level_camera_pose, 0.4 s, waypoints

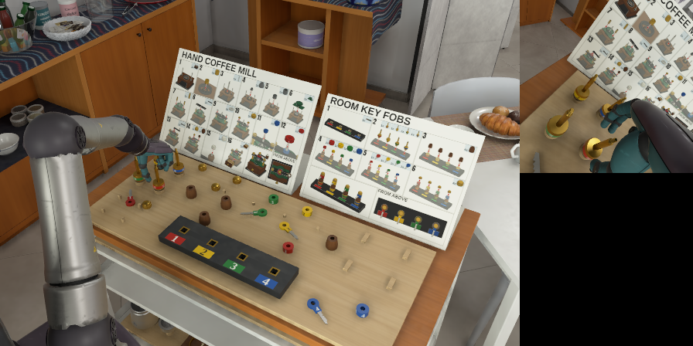R -306 881 1148, 1 100 0, 53 0 85, 47, tips 15 15 124, 23 78 125, 6 78 125, -10 40 66, -21 39 60. Base. Camera 1783, -1 61 79, 100 1 0
R424720537501600500553500585047t500500500i500500500m500500500r500500500l500500500 B500500500

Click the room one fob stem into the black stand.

R425730537501600500553500585047r500500501
